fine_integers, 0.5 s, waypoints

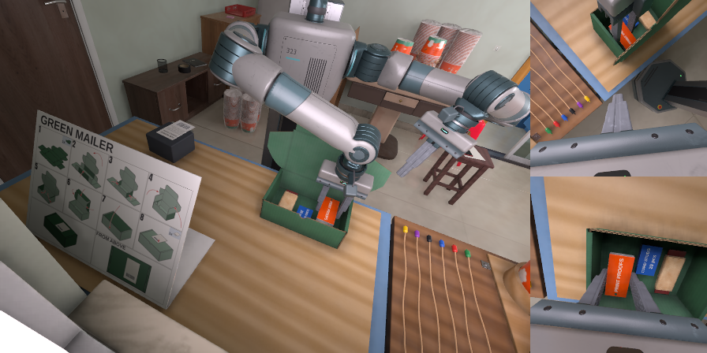R 566 146 51, -12 2 -99, -25 -97 1, 49. L 479 330 174, 0 -24 -97, -72 -68 17, 0. Base. Camera 1070 -40 585, -74 -3 -67, -15 98 13
56638,14594,5143,-31014,3959,1930,4949,47856,32996,17418,26856,-11327,1409,0,0,0,0

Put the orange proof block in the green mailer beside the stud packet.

56597,14571,2491,-31028,3785,1897,4716,47842,32962,17436,26866,-11333,1421,85,20,-68,2
